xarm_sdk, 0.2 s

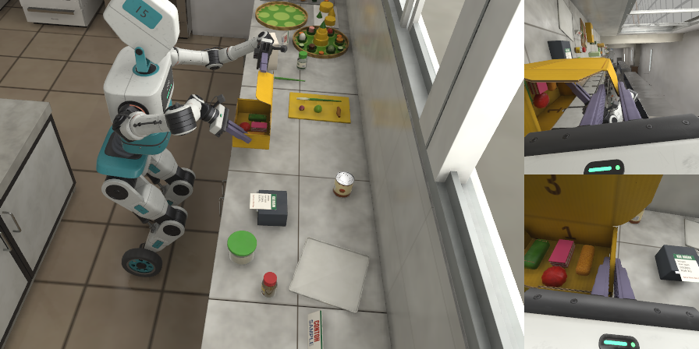R 478 -111 162, 80 0 -60, -1 -100 -1, 9. L 518 95 333, 0 -100 0, 11 0 99, 26. Base. Camera 547 -1502 1434, 0 69 -73, 100 5 5
right.set_servo_cartesian([477.7, -111.3, 162.0, -178.7, -53.5, -1.4])
right.set_gripper_position(60)
left.set_servo_cartesian([517.6, 95.1, 333.1, 89.9, 6.4, 0.3])
left.set_gripper_position(176)
base.move(0.0, 0.0, 0.0)

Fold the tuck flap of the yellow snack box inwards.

right.set_servo_cartesian([477.5, -111.2, 162.5, -177.4, -53.6, -2.5])
right.set_gripper_position(0)
left.set_servo_cartesian([520.9, 101.2, 346.1, 89.8, 23.1, 0.0])
left.set_gripper_position(186)
